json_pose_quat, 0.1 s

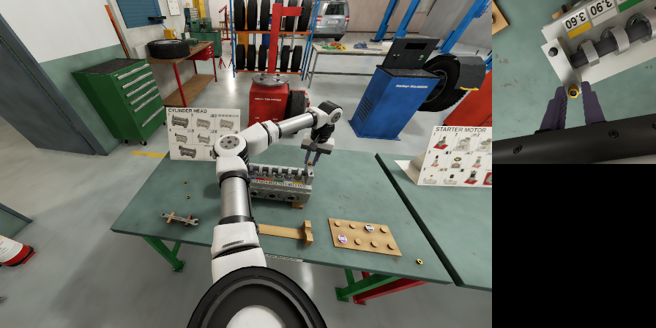R 800 -189 993, -1 0 -100, 23 97 0, 21. Base. Camera 251 12 1476, 71 10 -69, 14 -99 0
{"arm": {"position": [0.800, -0.189, 0.993], "rotation": [0.005, -0.113, -0.994, -0.001], "gripper": 0.021}, "base": [0.000, 0.000, 0.000]}

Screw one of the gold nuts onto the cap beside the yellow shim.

{"arm": {"rotation": [0.006, 0.148, -0.989, -0.003]}}
